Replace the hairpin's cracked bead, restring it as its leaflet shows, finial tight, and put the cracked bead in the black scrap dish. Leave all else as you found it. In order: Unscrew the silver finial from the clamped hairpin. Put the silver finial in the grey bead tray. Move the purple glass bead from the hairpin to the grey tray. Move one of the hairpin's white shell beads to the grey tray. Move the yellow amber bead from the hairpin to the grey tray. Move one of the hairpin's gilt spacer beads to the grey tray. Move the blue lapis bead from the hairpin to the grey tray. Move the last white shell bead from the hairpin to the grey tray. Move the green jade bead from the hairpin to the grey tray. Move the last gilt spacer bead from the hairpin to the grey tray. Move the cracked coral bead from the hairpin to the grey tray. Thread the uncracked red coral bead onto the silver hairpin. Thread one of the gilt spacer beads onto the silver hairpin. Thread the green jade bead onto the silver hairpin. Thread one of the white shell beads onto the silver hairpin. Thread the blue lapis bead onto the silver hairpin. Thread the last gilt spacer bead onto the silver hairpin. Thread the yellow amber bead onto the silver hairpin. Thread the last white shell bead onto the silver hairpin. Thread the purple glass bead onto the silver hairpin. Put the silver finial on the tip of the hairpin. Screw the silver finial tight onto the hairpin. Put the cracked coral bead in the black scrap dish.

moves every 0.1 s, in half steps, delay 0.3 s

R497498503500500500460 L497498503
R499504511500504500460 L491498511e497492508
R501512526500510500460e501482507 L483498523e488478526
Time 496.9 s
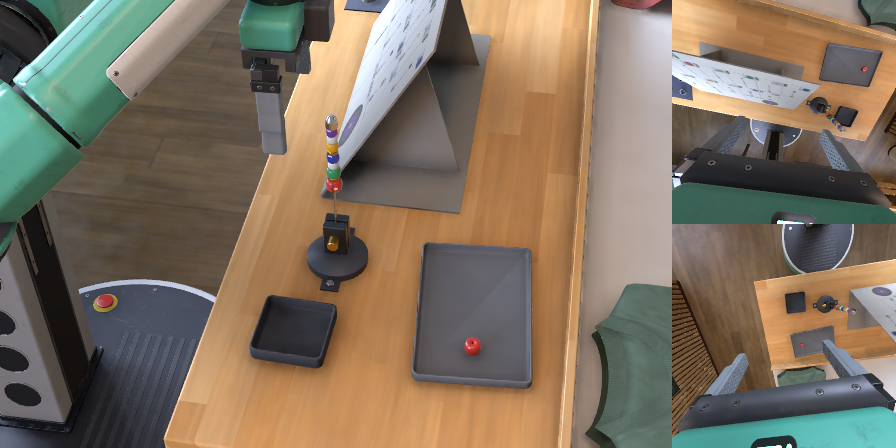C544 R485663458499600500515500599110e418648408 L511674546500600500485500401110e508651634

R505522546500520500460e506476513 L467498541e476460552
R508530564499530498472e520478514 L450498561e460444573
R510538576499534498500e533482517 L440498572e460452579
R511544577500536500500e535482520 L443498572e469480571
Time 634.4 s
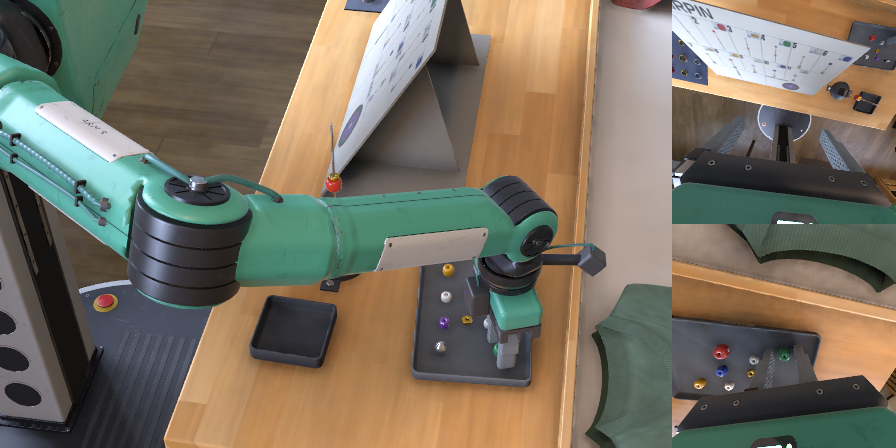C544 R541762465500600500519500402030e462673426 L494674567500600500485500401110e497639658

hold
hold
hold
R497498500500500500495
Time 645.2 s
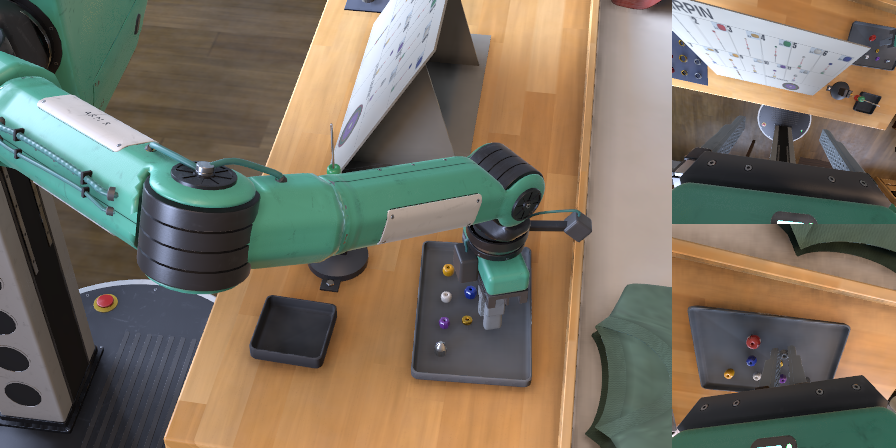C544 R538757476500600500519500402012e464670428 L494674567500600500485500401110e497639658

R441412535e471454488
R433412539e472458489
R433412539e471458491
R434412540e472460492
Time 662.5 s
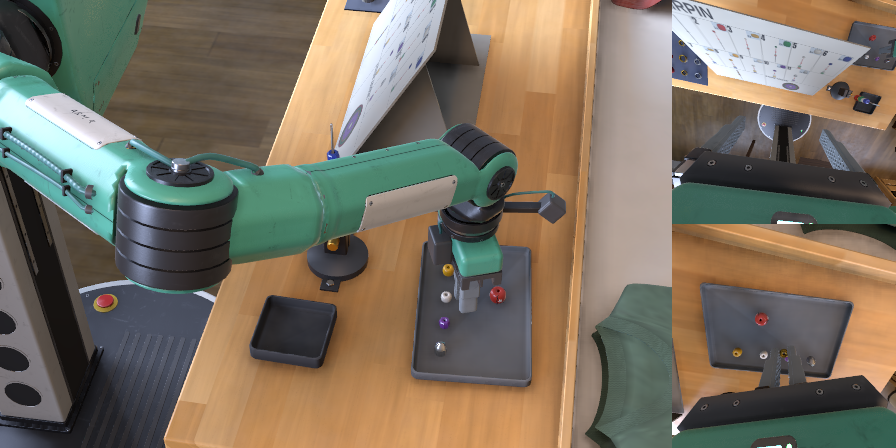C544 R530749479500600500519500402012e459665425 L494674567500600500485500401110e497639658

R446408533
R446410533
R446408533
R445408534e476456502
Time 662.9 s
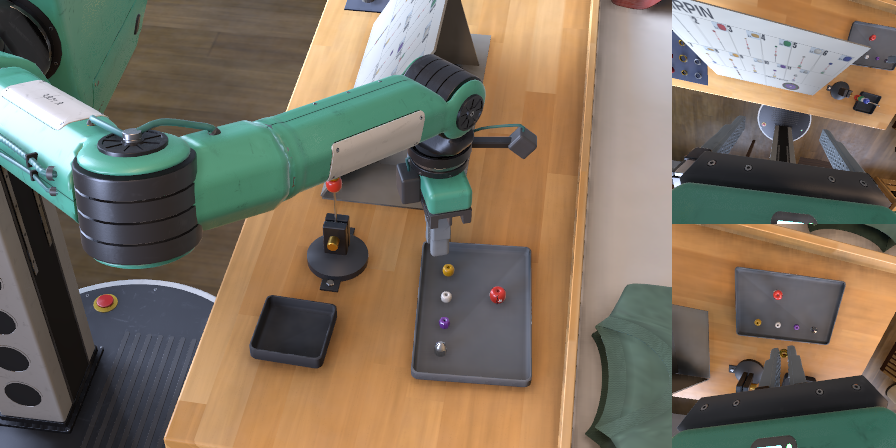C544 R519730485501600500519500402012e452655423 L494674567500600500485500401110e497639658

R445408537e478454505
R440416544e482458507
R437426549e485460510
R435450556
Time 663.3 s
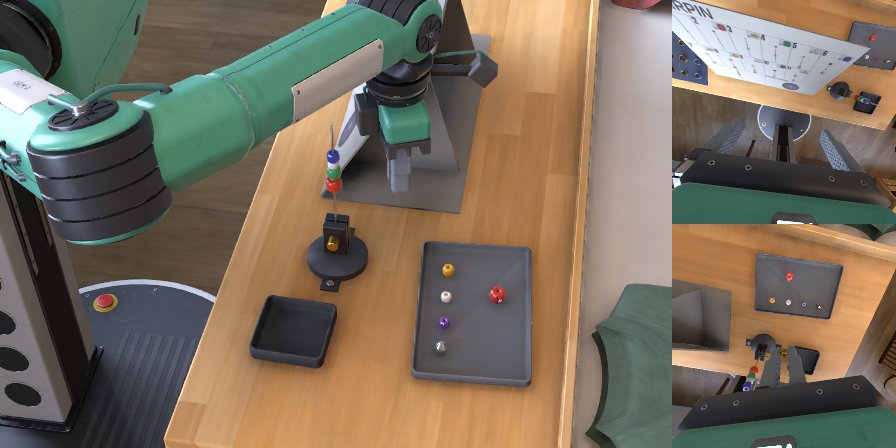C544 R508711492500600500519500402012e446646423 L494674567500600500485500401110e497639657

R440472559
R457494545
R475508524
R488510510
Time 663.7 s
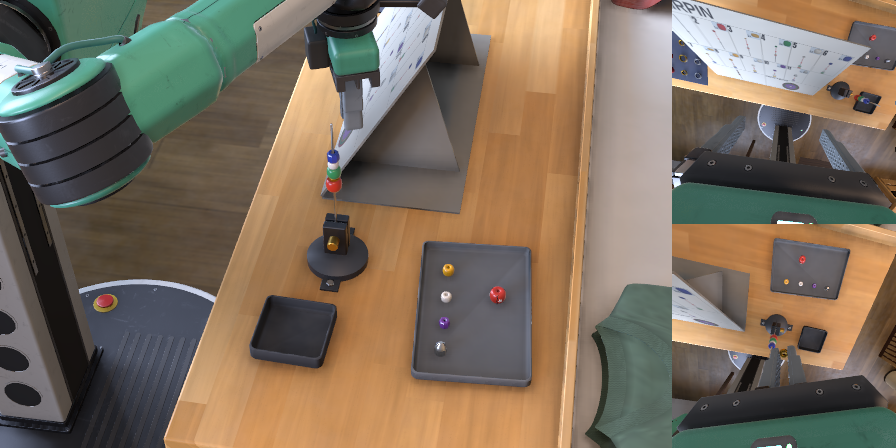C544 R495700503500600499519499402012e444638425 L494674567500600500485500401110e497639657

hold
hold
hold
R498510501
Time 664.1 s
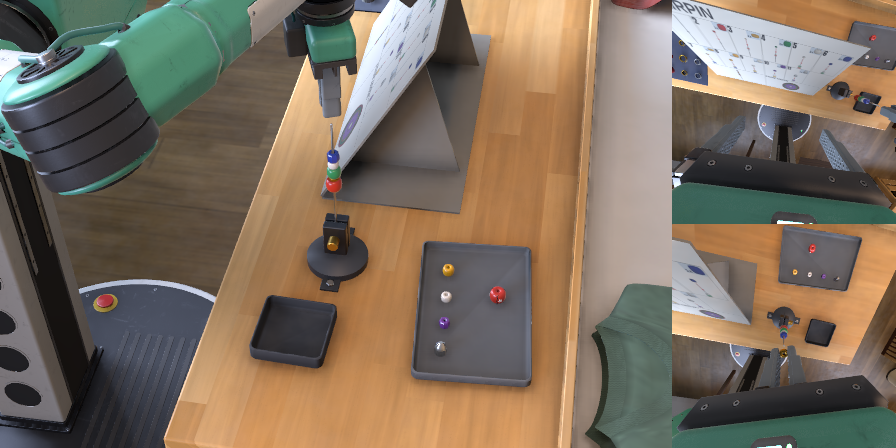C544 R492701506500600500519500402012e445638426 L494674567500600500485500401110e497639657

R498522501
R499524498
R499520498
R498518501
R497520503
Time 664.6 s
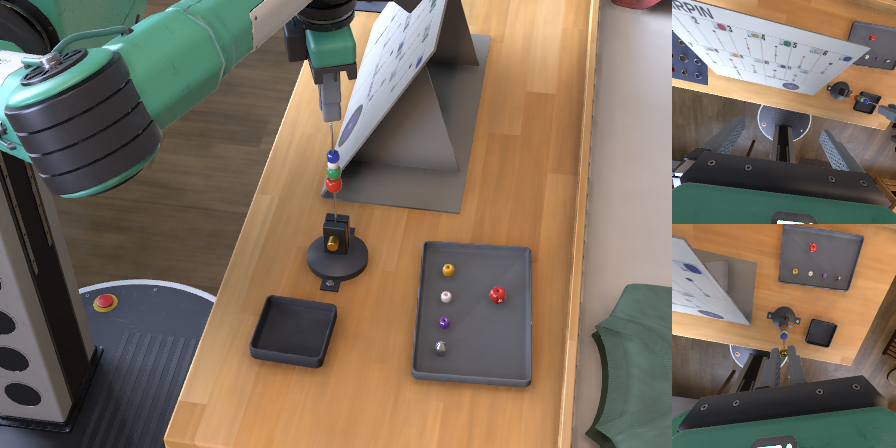C544 R492704506500600499519500402012e446640426 L494674567500600500485500401110e497639657

R498534501
R498544501e511512501
R498542501
R498528501502500499519
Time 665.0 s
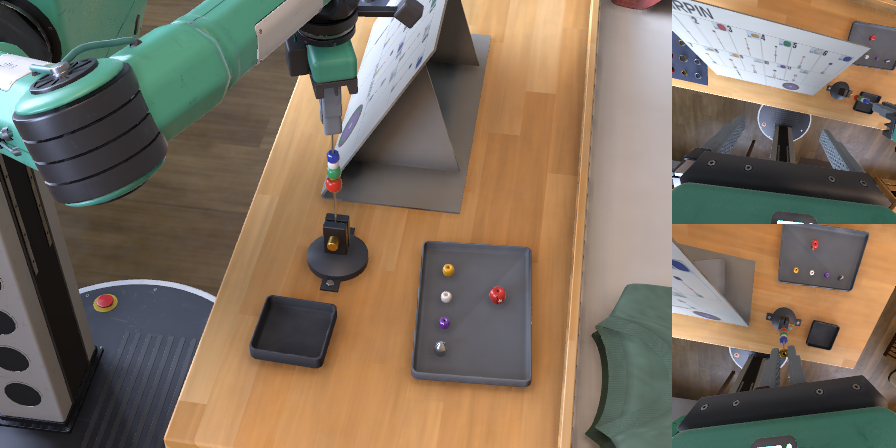C544 R492709506500600499519500402012e448642425 L494674567500600500485500401110e497639657

R497514500
hold
hold
hold
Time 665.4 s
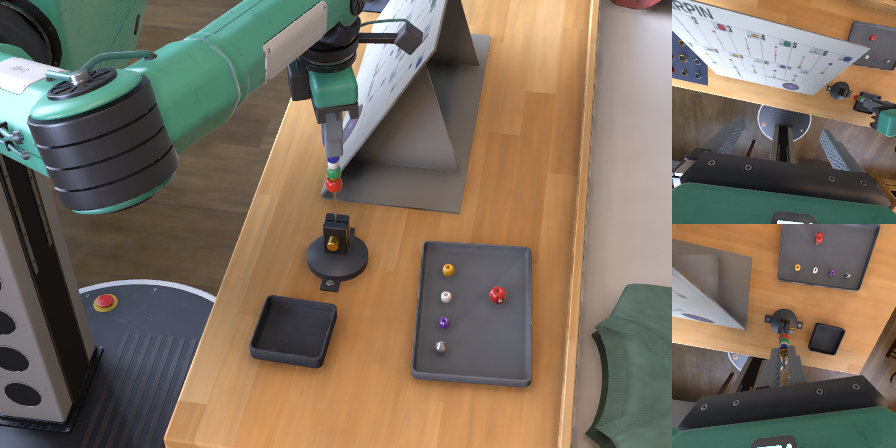C544 R492717506500600500519500402024e449644425 L494674567500600500485500401110e497639657

hold
R498488501
R498476501
R498462501
R498452501
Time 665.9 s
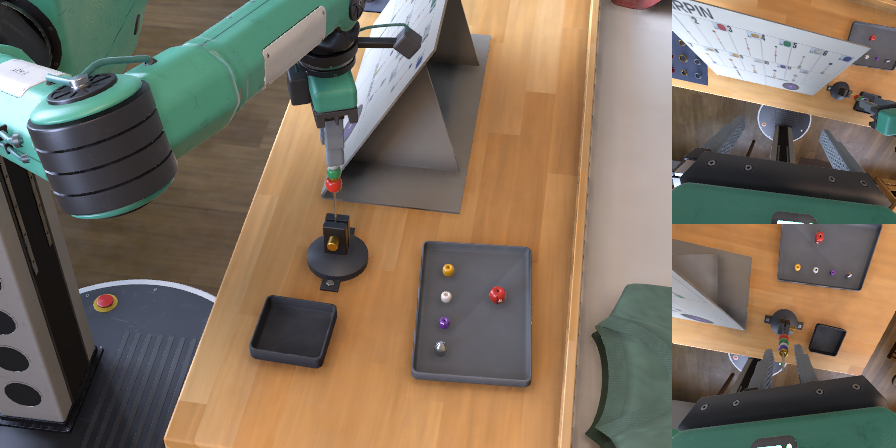C544 R492717506500600500519500402031e449644425 L494674567500600500485500401110e497639657

R497446503
R500450500
R520466496e502488509
R542492491e516498513
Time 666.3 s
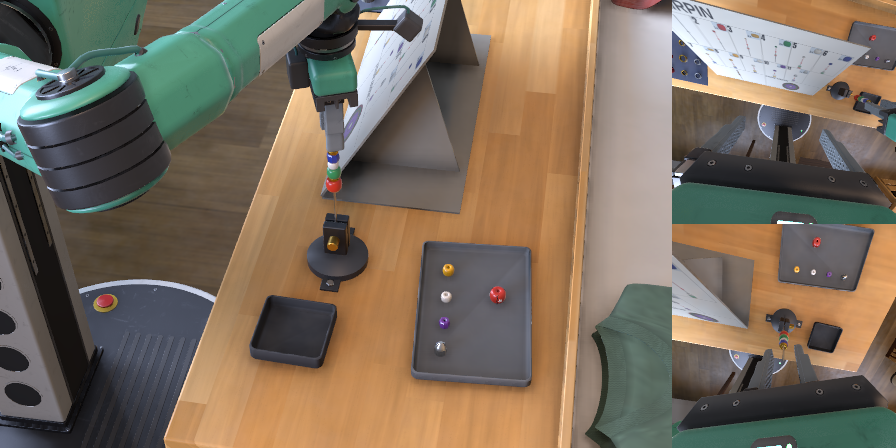C544 R492709506500600500519500402031e446641425 L494674567500600500485500401110e497639657

R561534488e530516514
R566568485
R564584485
R561590488499500498500
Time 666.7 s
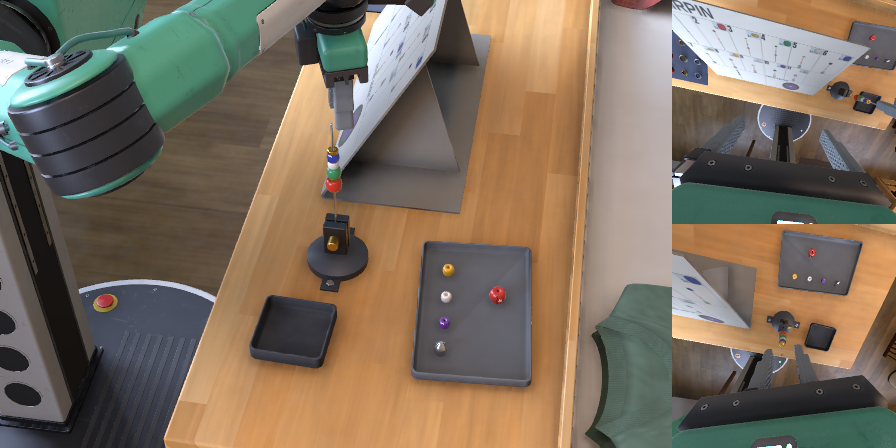C544 R498704505500600500519500402031e449641427 L494674567500600500485500401110e497639657

R559592486
R558592488
R558592487e542548519
R553592489e541544523
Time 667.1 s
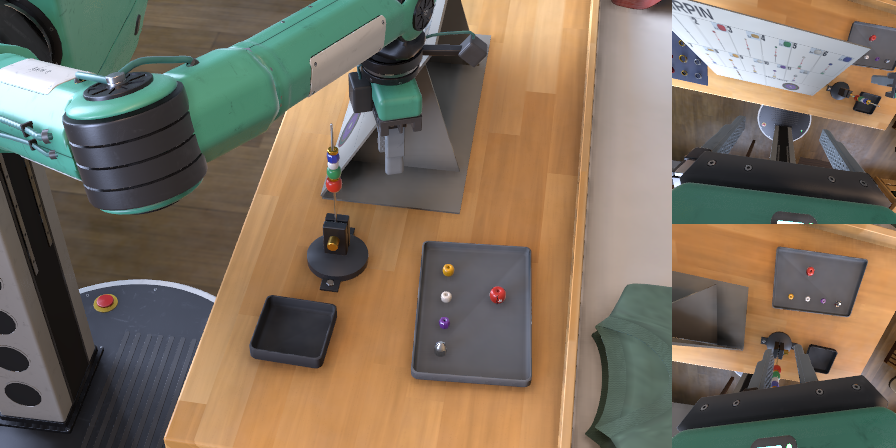C544 R512723502499600500519500402031e458650430 L494674567500600500485500401110e497639657

R542588491
R527580495
R513560497
R502540499
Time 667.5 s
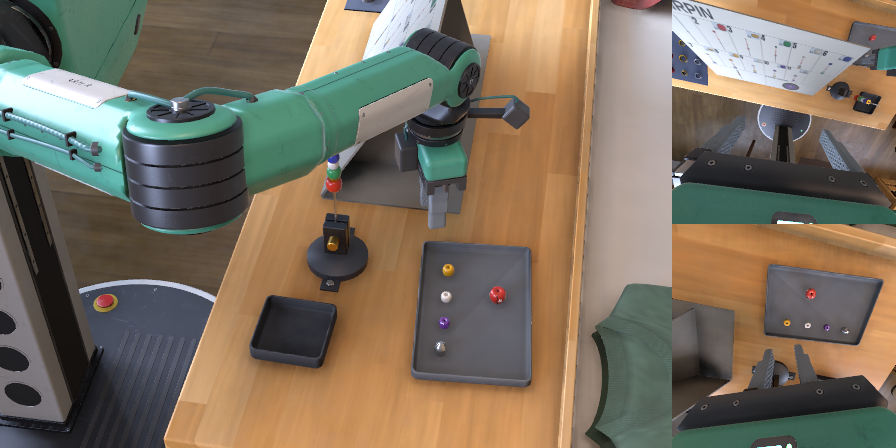C544 R524742499499600500519500402031e466660433 L494674567500600500485500401110e497639657

R498518501
hold
R498498501
hold
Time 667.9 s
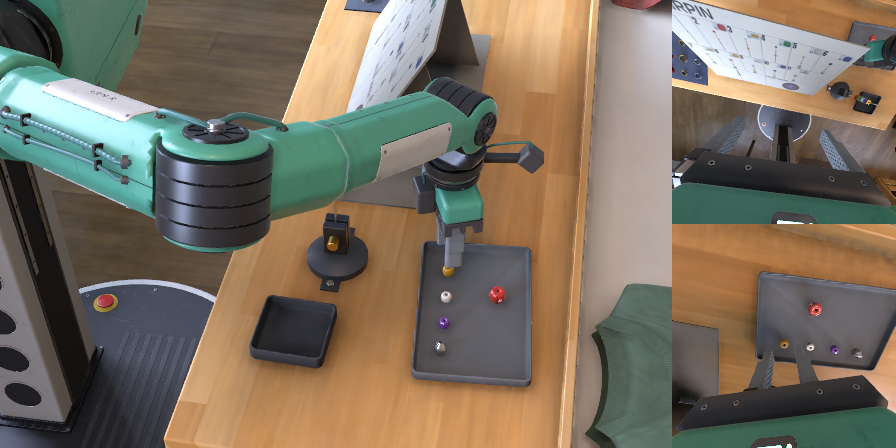C544 R527754498500600500519500402031e468665434 L494674567500600500485500401110e497639657

R497500500
R497508500
R497518500
R500524500
R500524500
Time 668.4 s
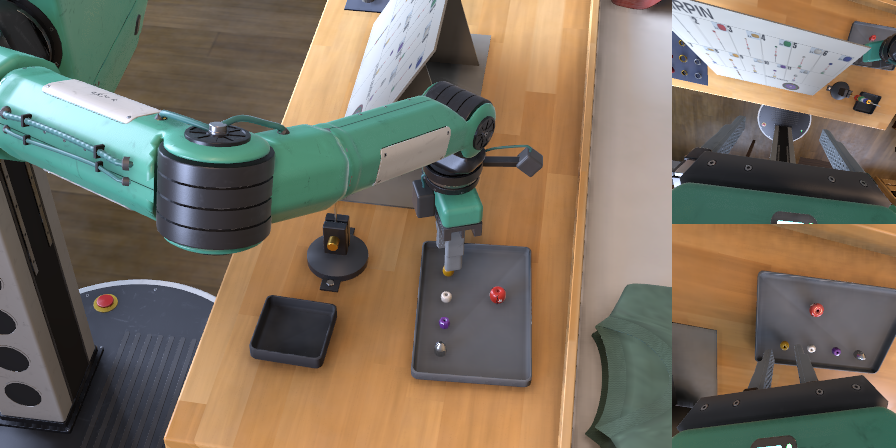C544 R527755499500600500519500402031e468665434 L494674567500600500485500401110e497639657

R500520500
R497514500
R497506500
hold
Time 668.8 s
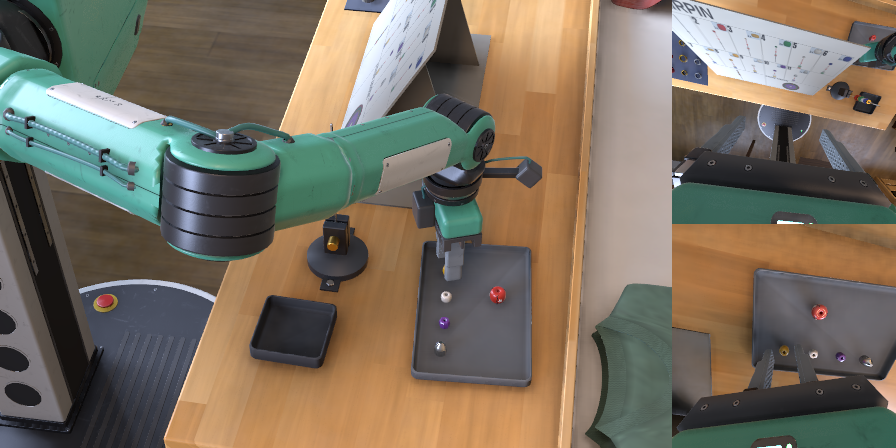C544 R527760498500600500519500402031e469668435 L494674567500600500485500401110e497639657

hold
R498498501500500500479
hold
hold
hold
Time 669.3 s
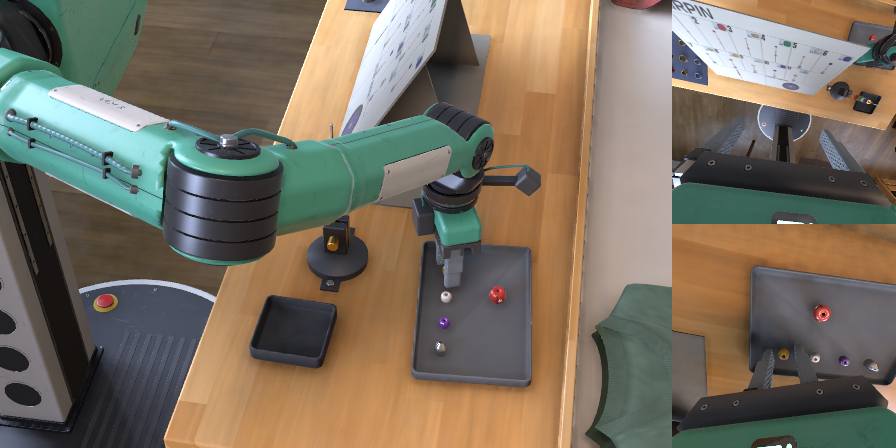C544 R527762498500600500519500402031e469669435 L494674567500600500485500401110e497639657

hold
R497498500500500500496
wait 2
R498498501
R498494501
R498488501
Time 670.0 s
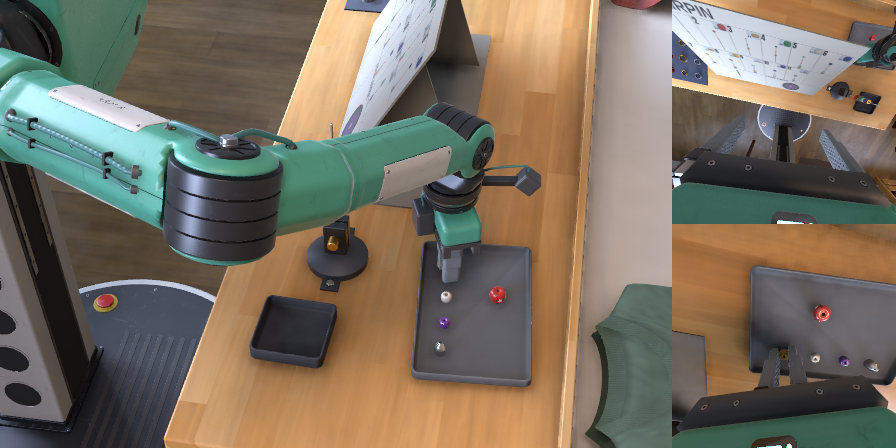C544 R527762498500600500519500402013e469669435 L494674567500600500485500401110e497639657

R498478501
R498470501e500484503
R493452501e494474500
R485430505e485462495
R474410506
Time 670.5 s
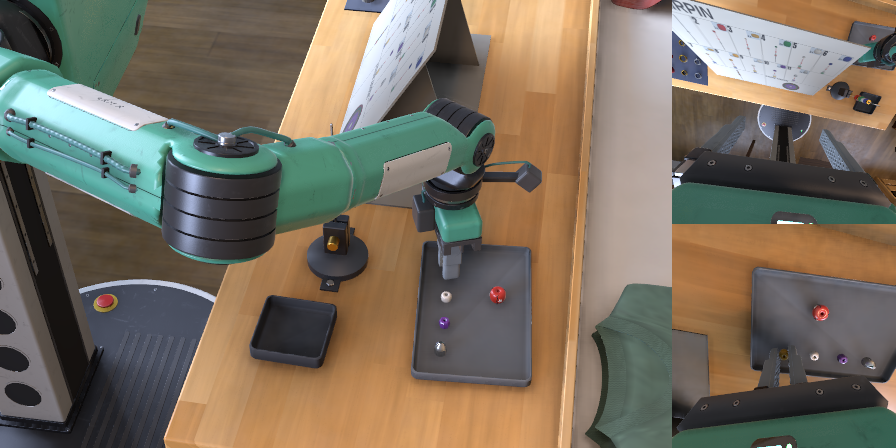C544 R527759498500600500519500402013e469667435 L494674567500600500485500401110e497639657

R461398510
R454394511
R451396510
R451394510e465450490
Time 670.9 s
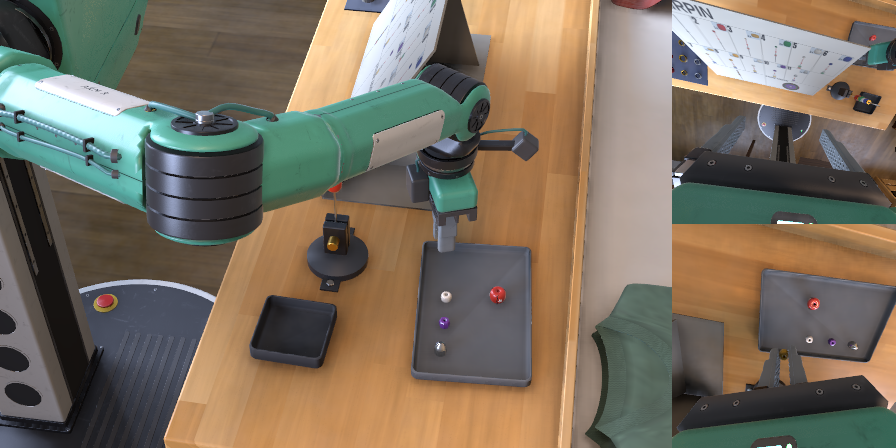C544 R524743499500600500519500402013e463657432 L494674567500600500485500401110e497639657

R449394512e465450493
R448394513e465454493
R445398513e466458495
R435416516e465464493
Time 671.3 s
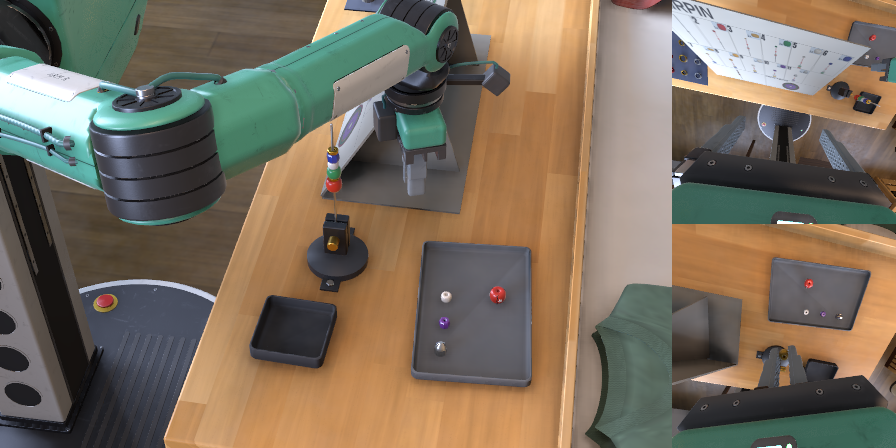C544 R514721501501600500519500402013e455646429 L494674567500600500485500401110e497639657

R420442521e465472490
R426472518
R449496512
R474508506
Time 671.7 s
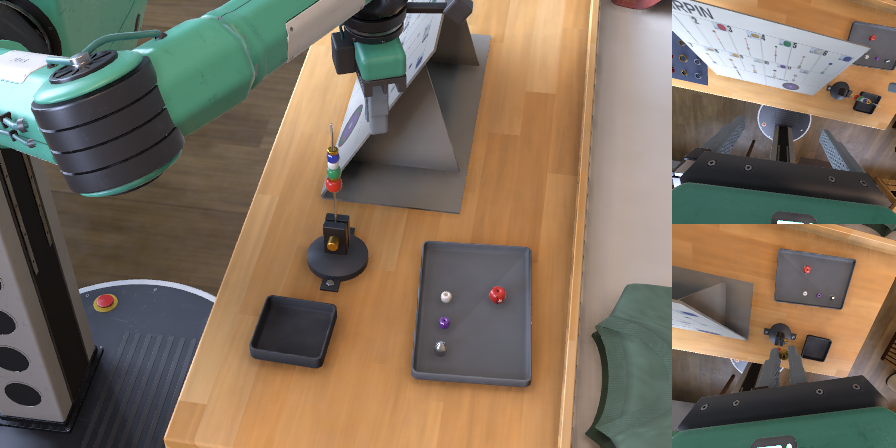C544 R501702504501600500519500402013e447638427 L494674567500600500485500401110e497639658

hold
hold
hold
hold
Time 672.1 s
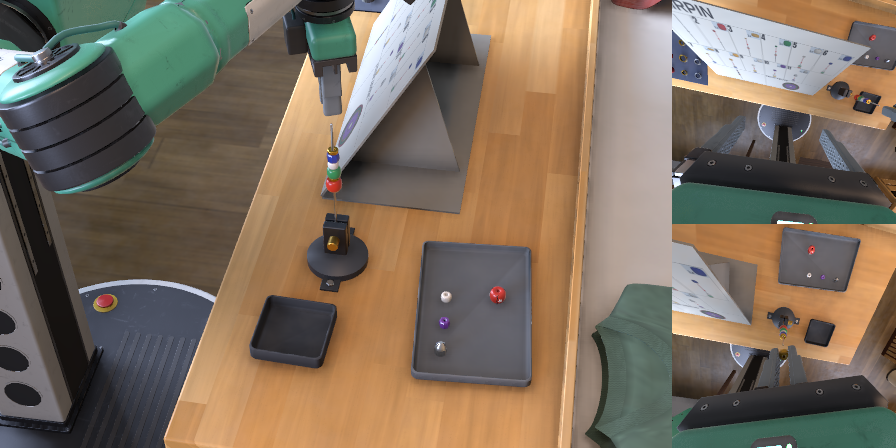C544 R492700506500600500519500402013e445638426 L494674567500600500485500401110e497639657

R498512501
R501524502
R501524502
R498518501
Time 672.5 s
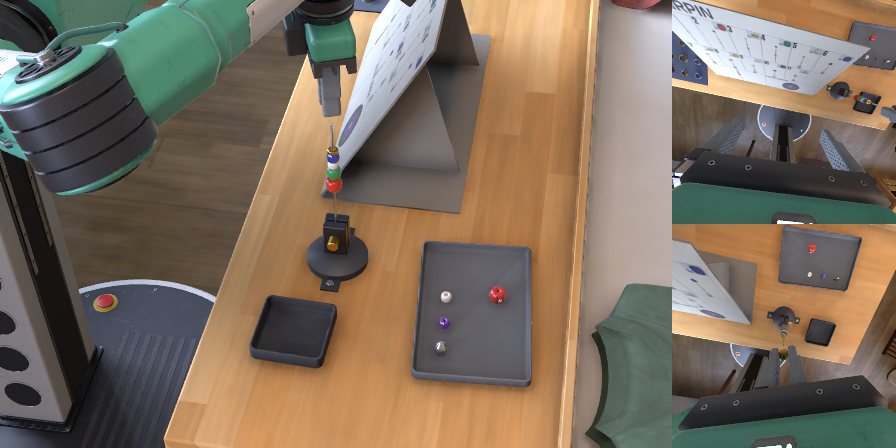C544 R492701506500600500519500402013e445638426 L494674567500600500485500401110e497639657

R497516503
R497518503
R498530501
R500540500e510512499
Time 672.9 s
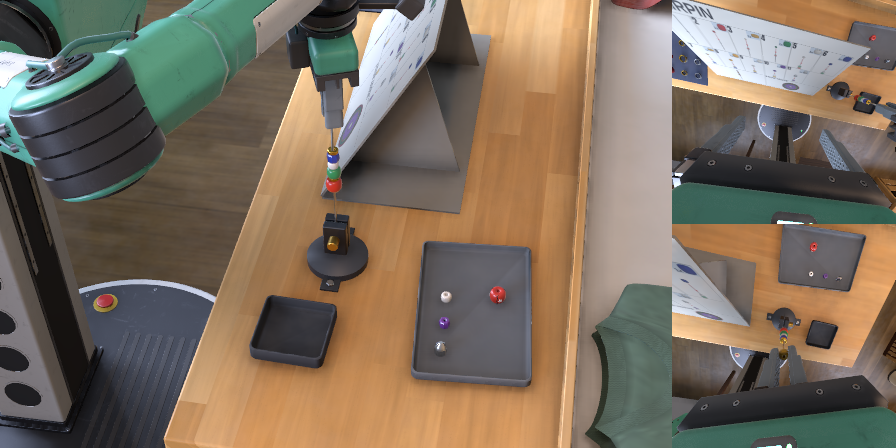C544 R492706506500600500519500402013e447640426 L494674567500600500485500401110e497639657

R500536500
R498526501500500497517
R498514501
R497504500500500500500
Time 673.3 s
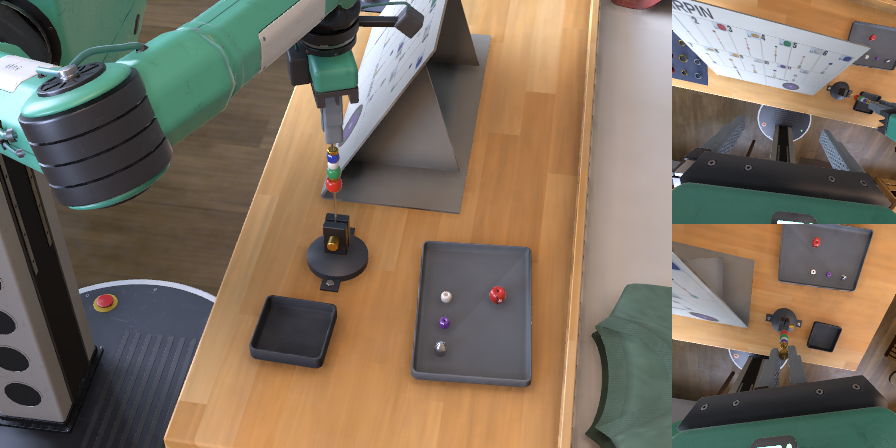C544 R492713506499600500519500402013e448642426 L494674567500600500485500401110e497639657

hold
R498498501
hold
hold
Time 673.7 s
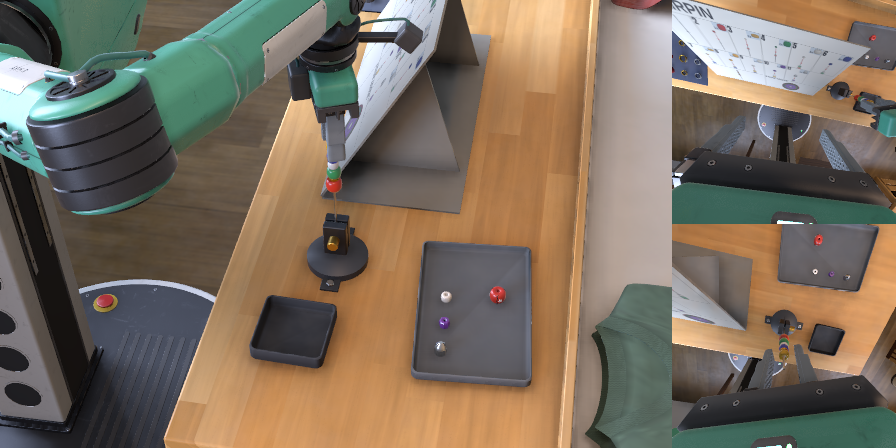C544 R492716506500600500519500402030e449643425 L494674567500600500485500401110e497639657

hold
R497482500
R497462500
R497442503
R501436502
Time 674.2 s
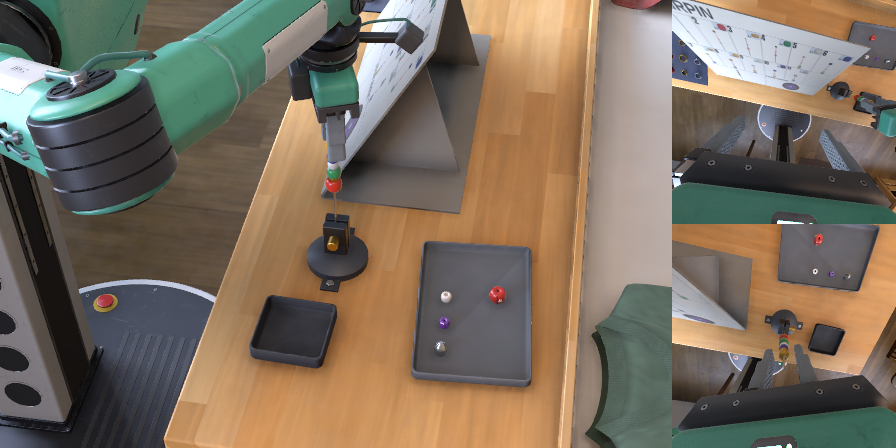C544 R492715506500600500519500402030e448643425 L494674567500600500485500401110e497639658

R519452489
R542482475e501500502
R561524464
R571556460
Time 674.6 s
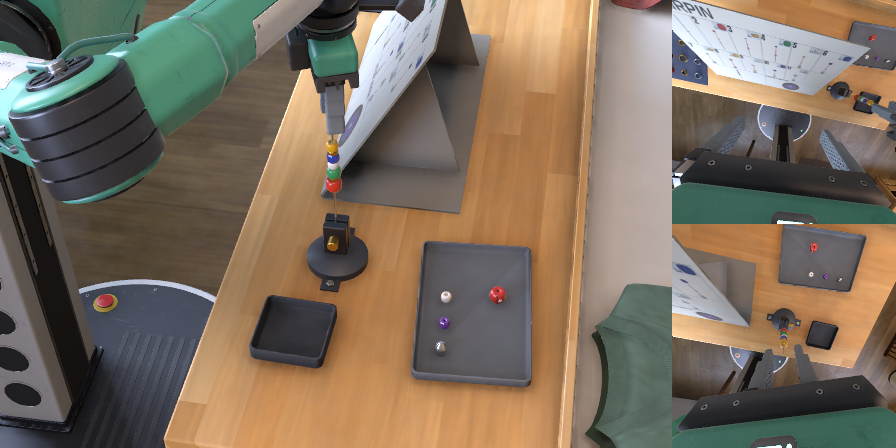C544 R494703505500600500519500402030e446640426 L494674567500600500485500401110e497639658

R567578461
R559588465
R553594470e532544504
R550596473e533542508
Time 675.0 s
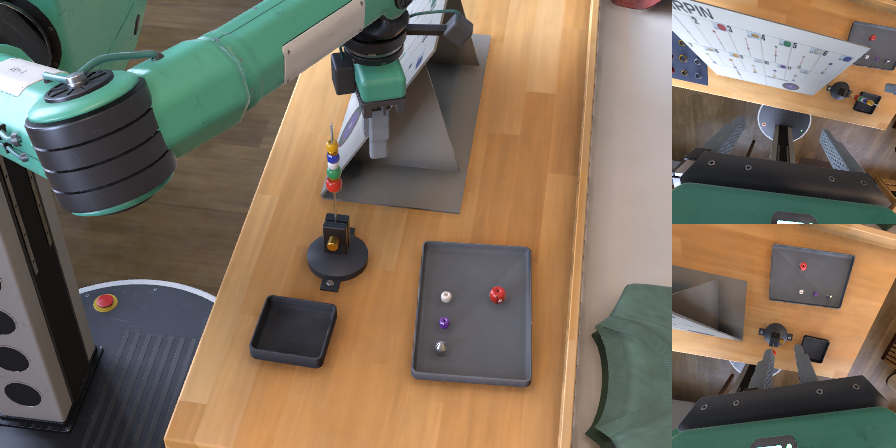C544 R508713497499600500519500402030e450646425 L494674567500600500485500401110e497639657

R549598471e533548508
R548598473e531548508
R536594480
R522586486499500498500
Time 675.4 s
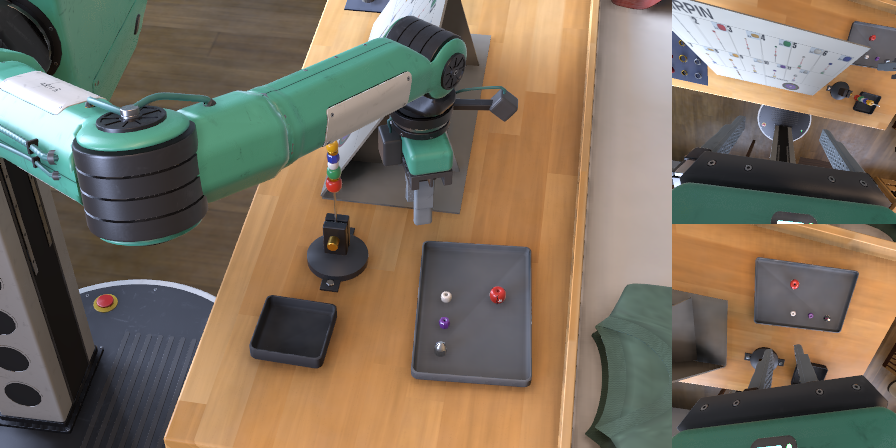C544 R520734491499600500519500402030e456655426 L494674567500600500485500401110e497639657

R510564494
R504542499
R498520501
hold
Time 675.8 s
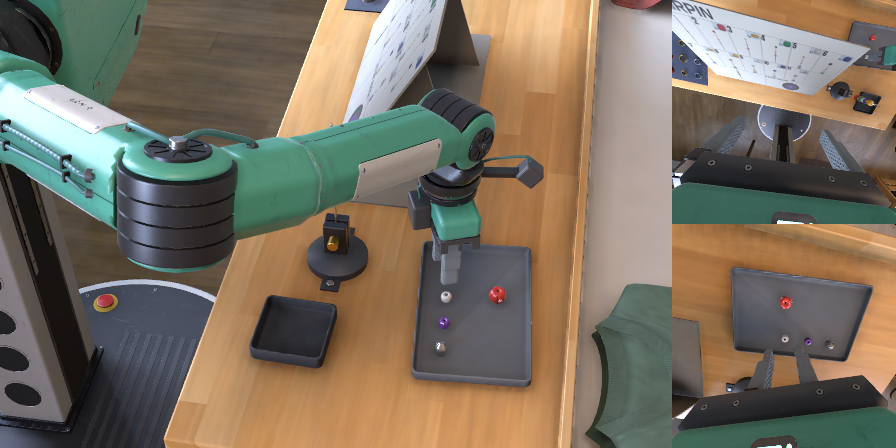C544 R526752487499600500519500402030e461664428 L494674567500600500485500401110e497639657

hold
hold
R498508501
R497518500
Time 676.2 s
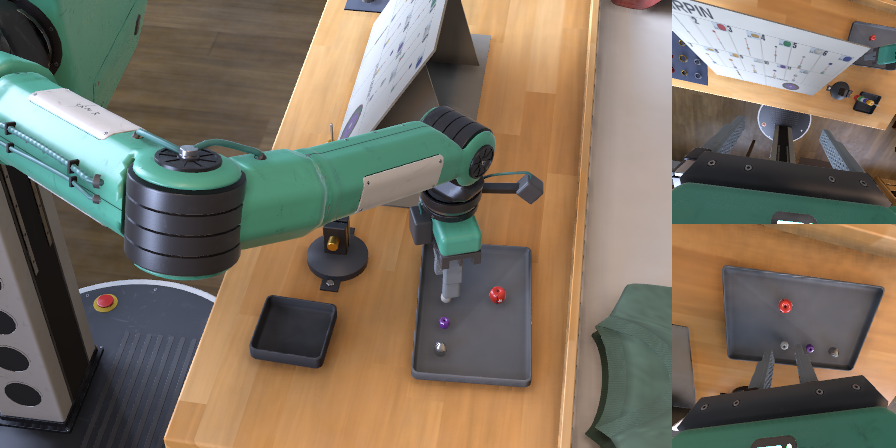C544 R526755487500600500519500402030e462666428 L494674567500600500485500401110e497639657

R497524500
R499524498
R498520501
R498514501
hold
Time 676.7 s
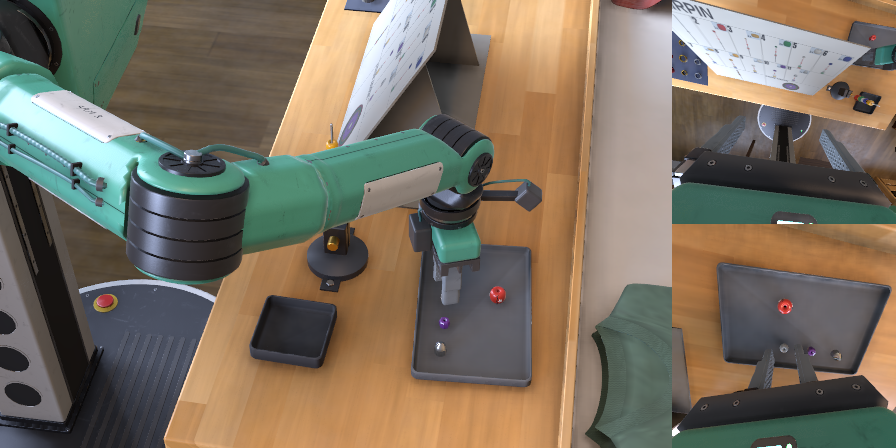C544 R526759487500600500519500402030e463668428 L494674567500600500485500401110e497639657

hold
R498498501500500500479
hold
hold
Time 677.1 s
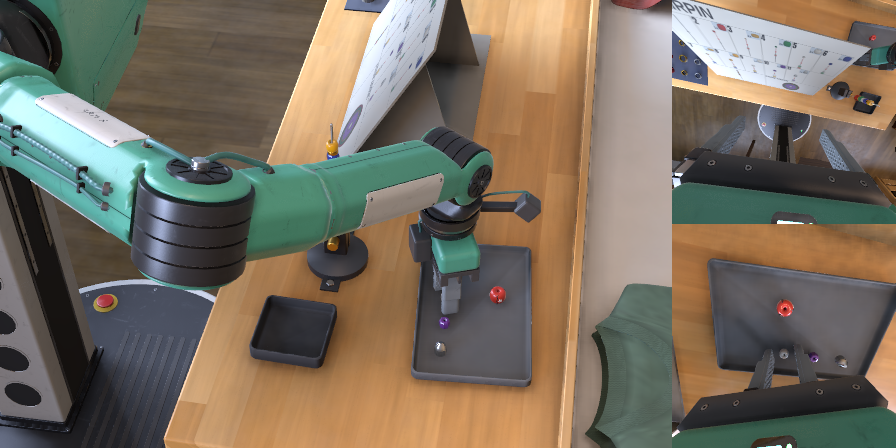C544 R526762487500600500519500402030e463669428 L494674567500600500485500401110e497639657

hold
hold
R498496501499500498497
R498496501499500498505
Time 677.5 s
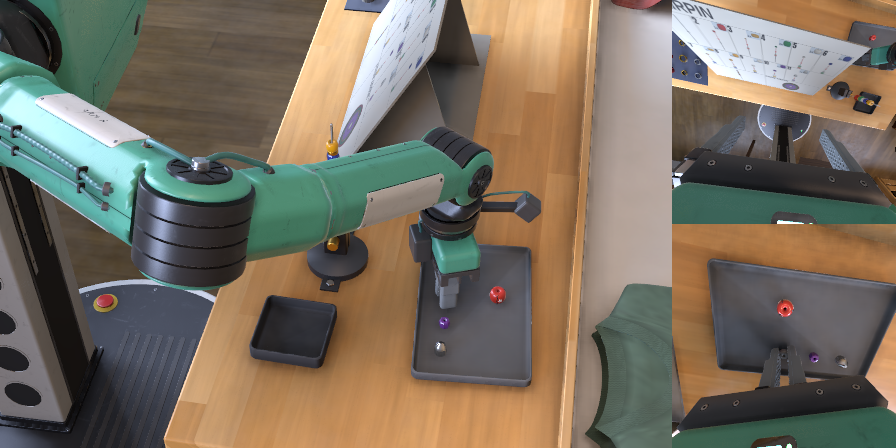C544 R526762487500600500519500402012e463669428 L494674567500600500485500401110e497639657

R498498501500500500500
hold
R497498500
R497490500
R498482501
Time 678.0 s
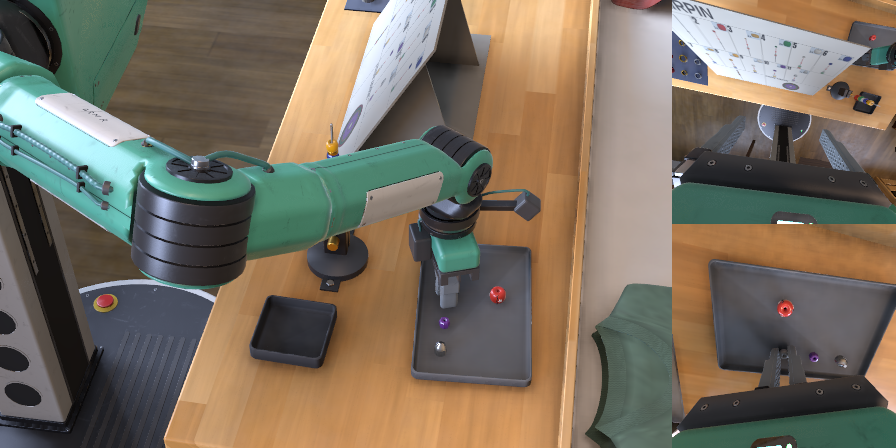C544 R526762487500600500519500402012e463669428 L494674567500600500485500401110e497639657

R498474501
R497466503
R491446505e490470498
R484428509
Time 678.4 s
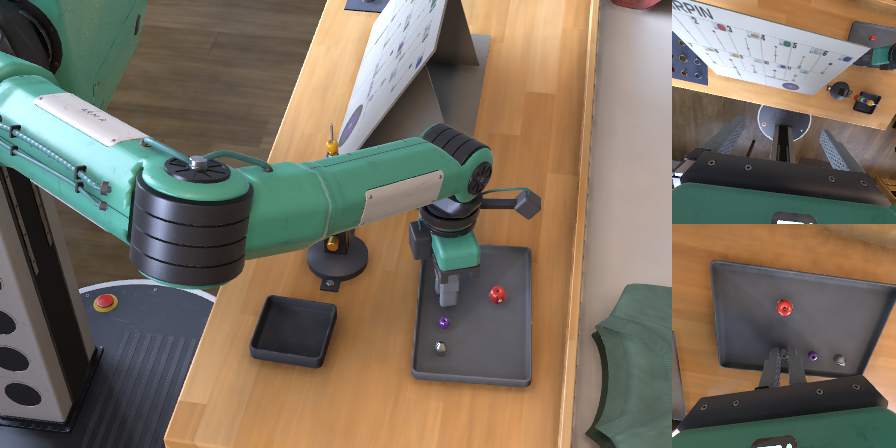C544 R526759487500600500519500402012e463668428 L494674567500600500485500401110e497639657

R472414516
R461410523
R458408525
R455408525e477456498
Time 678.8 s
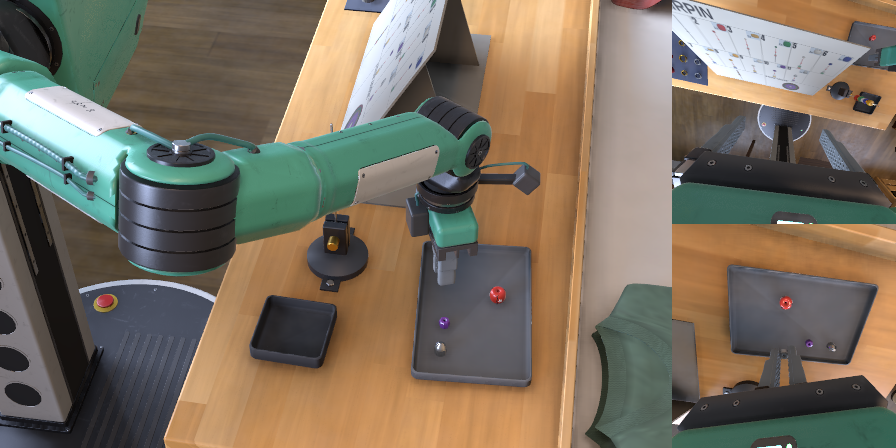C544 R524747488500600500519500402012e459661426 L494674567500600500485500401110e497639657

R455408525e476454500
R457408526e477456501
R457406526e479458503
R455406525e479462503
